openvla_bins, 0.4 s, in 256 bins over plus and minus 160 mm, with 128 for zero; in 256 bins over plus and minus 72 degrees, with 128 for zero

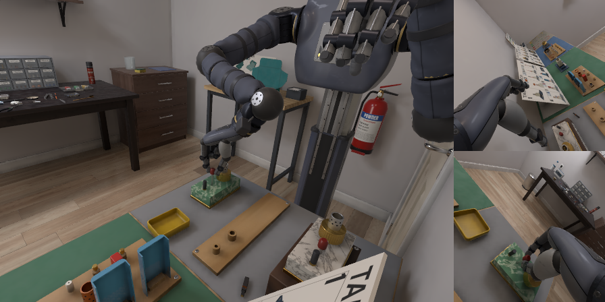R -36 49 621, -11 89 44, -93 -26 28, 2, tips 16 35 124, 16 59 125, 7 45 63, -10 42 56, -22 42 51. L 147 -111 288, -18 93 31, 62 -14 77, 96, tips 15 12 123, 21 -106 124, 4 -106 125, -13 -107 122, -28 -104 102. Camera 404, 7 -90 -44

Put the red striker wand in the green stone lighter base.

127 138 133 129 128 129 0 128 128 128 128 128 128 128 128 128 128 128 128 128 128 128 128 128 128 128 128 128 255 128 128 128 128 128 128 128 128 128 128 128 128 128 128 128
